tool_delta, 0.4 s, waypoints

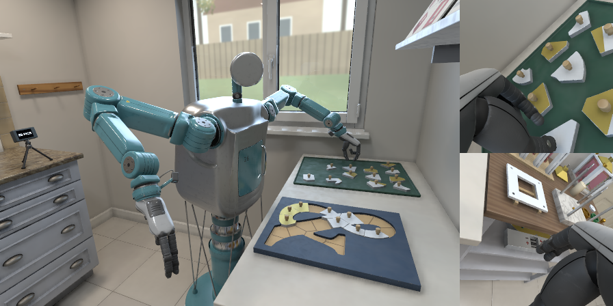R -171 405 545, -4 100 3, 49 5 -87, 96, tips 15 -12 123, 21 106 124, 4 106 125. L 611 452 1338, -1 100 -1, -94 0 35, 9, tips 15 -30 124, 15 -64 125, 7 -44 74. Base. Camera 527, -1 28 96, 100 4 0

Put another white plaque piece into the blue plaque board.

R500500500 L482499505500499493499t500500500i500500500m499500500 B500500500
